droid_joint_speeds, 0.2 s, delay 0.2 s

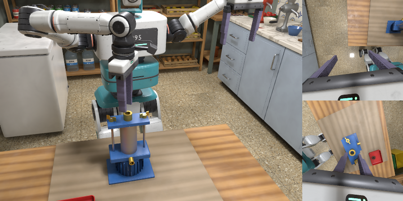R joints 121 30 -105 87 -64 92 2, 481 -147 305, 0 0 -100, 79 -61 0, 41. L joints 155 54 -123 90 -54 113 -147, 380 347 448, 0 0 -100, 0 -100 0, 128. Torso joints 341. Base. Camera 1165 -334 732, -80 32 -50, 36 93 2

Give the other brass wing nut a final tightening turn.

[-0.11, -0.22, 0.12, -0.16, -0.04, 0.04, -0.60, 0.68, 0.00, 0.00, 0.00, 0.00, 0.00, 0.00, 0.00, 0.00, 0.000, 0.000, 0.000, 0.00]
